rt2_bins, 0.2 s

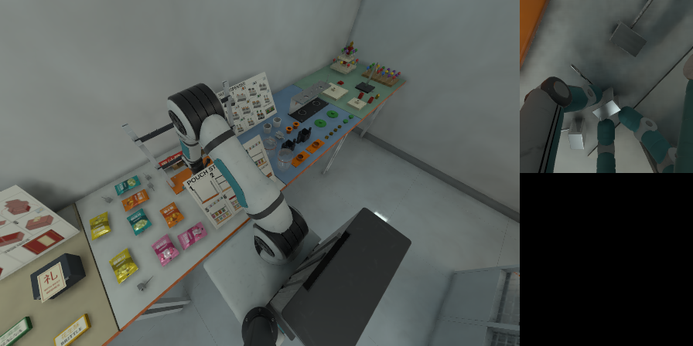R 552 23 27, 0 0 -100, -94 33 0, 25, tips 0 -20 147, 109 -35 133, 12 16 146, -12 16 147, -113 -36 129. Base. Camera -4 138 863, 42 -39 -82, -68 -73 0

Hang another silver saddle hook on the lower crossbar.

0 128 128 127 128 128 128 230 128 131 128 128 128 128 126 126 128 130 126 128 128 128 128 128 128 128
